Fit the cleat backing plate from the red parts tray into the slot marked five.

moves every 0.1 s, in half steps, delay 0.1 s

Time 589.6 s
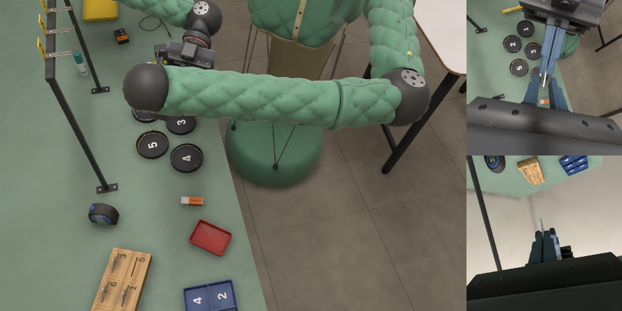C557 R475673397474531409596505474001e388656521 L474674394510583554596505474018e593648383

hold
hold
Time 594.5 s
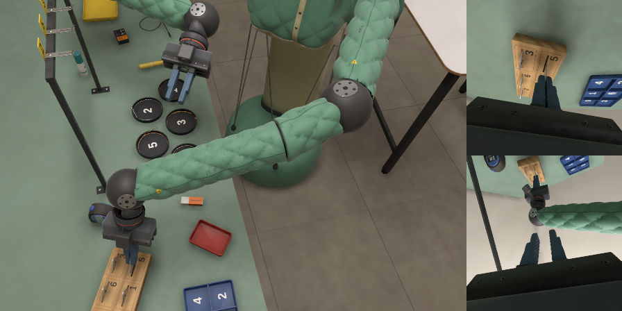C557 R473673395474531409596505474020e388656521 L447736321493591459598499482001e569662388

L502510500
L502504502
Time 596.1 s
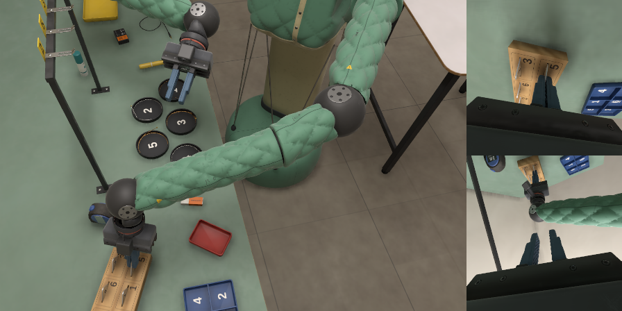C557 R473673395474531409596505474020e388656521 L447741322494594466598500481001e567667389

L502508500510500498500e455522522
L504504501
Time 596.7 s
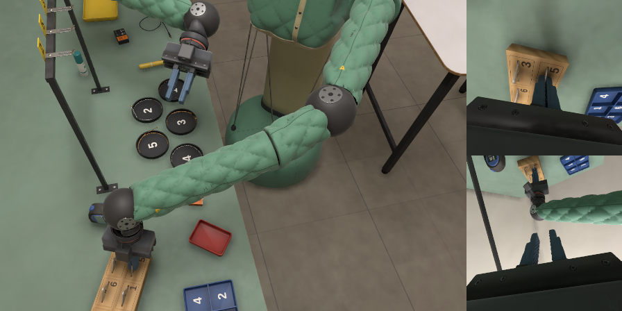C557 R473673395474531409596505474020e388656521 L447744322496596474598499481001e563669391

L504498501
L504496501500500502523
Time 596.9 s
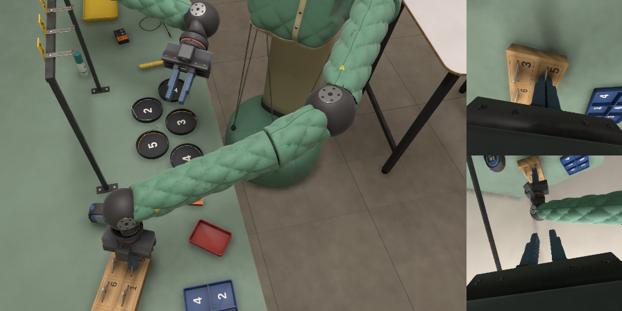C557 R473673395474531409596505474020e388656521 L447744321496596474598499481001e563669391

hold
L502496502500500500500
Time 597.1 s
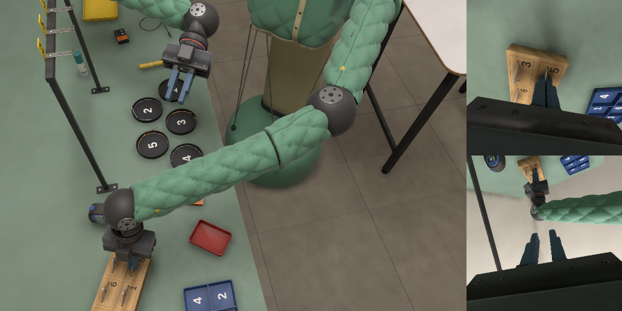C557 R473673395474531409596505474020e388656521 L447744321495596474598500481008e564669391

hold
L503492504
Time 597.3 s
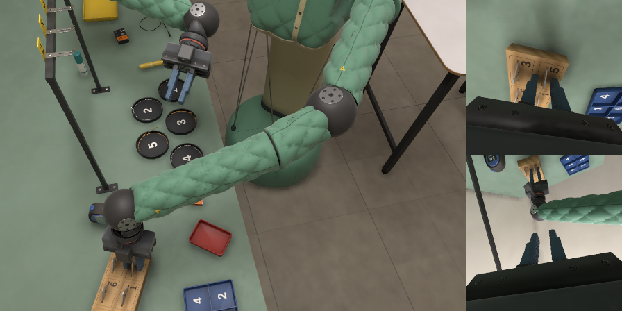C557 R473673395474531409596505474020e388656521 L447744321495597474598500481024e564669391

L505480505
L506464509
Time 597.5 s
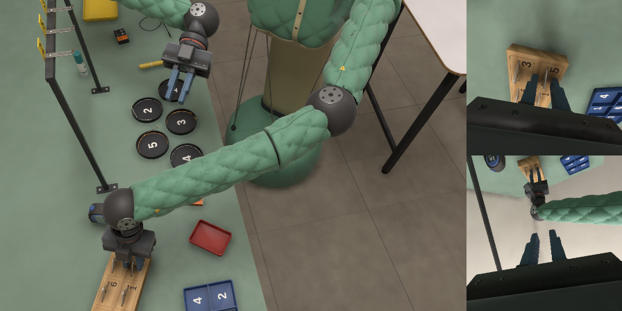C557 R473673395474531409596505474020e388656521 L447743322495596474598500481024e564669391

L505444513
L506430517
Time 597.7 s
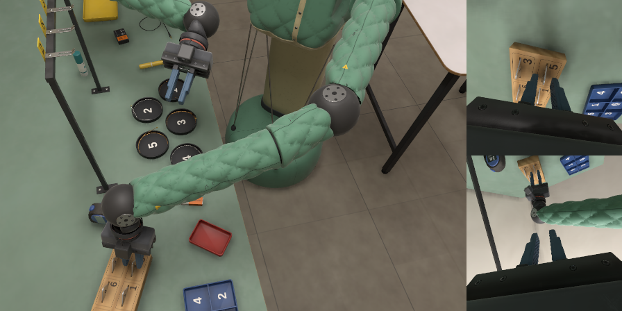C557 R473673395474531409596505474020e388656521 L448739322495596474598500481024e565667390

L505418513e487474507
L504420509e484470510
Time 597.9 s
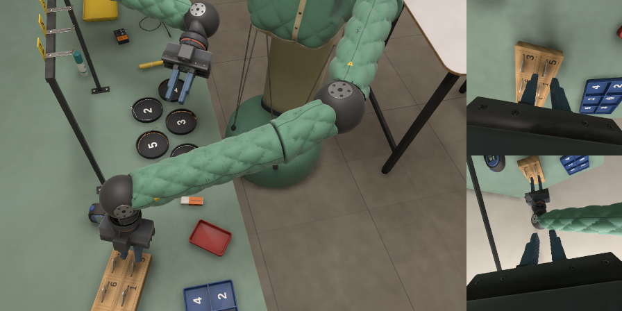C557 R473673395474531409596505474020e388656521 L448731324495596474598500481024e567664389

L504436507
L504454507
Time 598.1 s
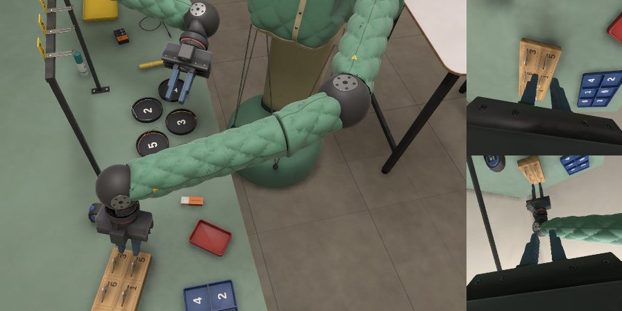C557 R473673395474531409596505474020e388656521 L448723325495596474598500481024e568658389

L503474505
hold
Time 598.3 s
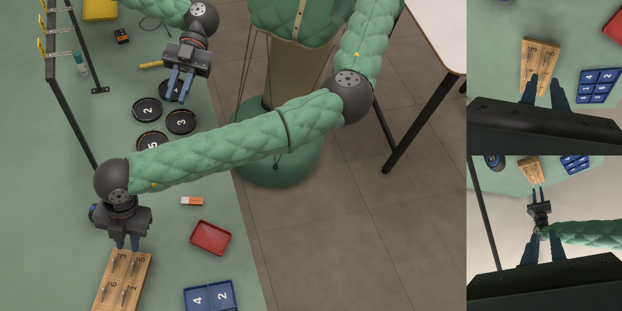C557 R473673395474531409596505474020e388656521 L448720326495596474598500481024e568656389

hold
L504496501
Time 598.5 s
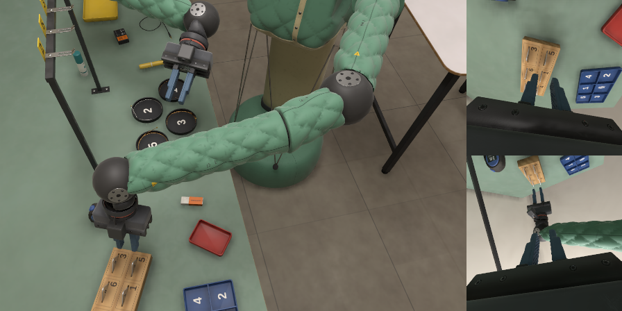C557 R473673395474531409596505474020e388656521 L448719325495596474598500481024e568656389

hold
hold
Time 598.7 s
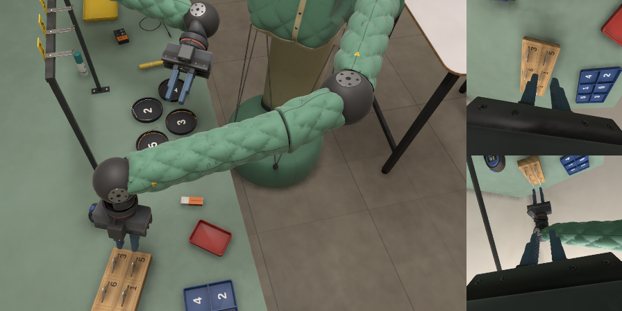C557 R473673395474531409596505474020e388656521 L448719325495596474598500481024e568656389

hold
hold
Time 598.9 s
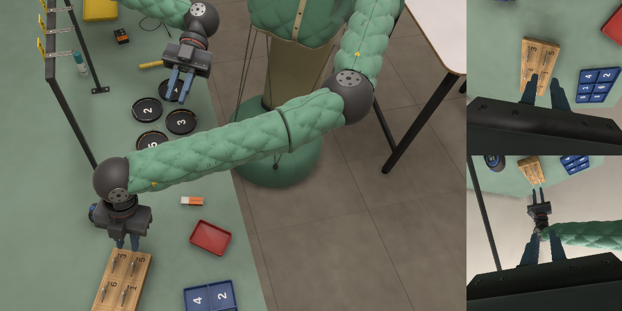C557 R473673395474531409596505474020e388656521 L448719325495596474598500481024e568655389

hold
hold
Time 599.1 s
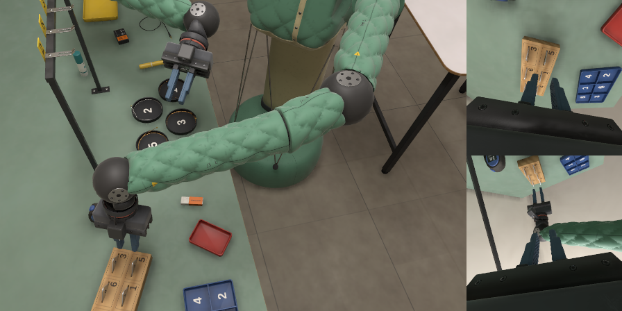C557 R473673395474531409596505474020e388656521 L448719325495596474598500481024e568656389

done
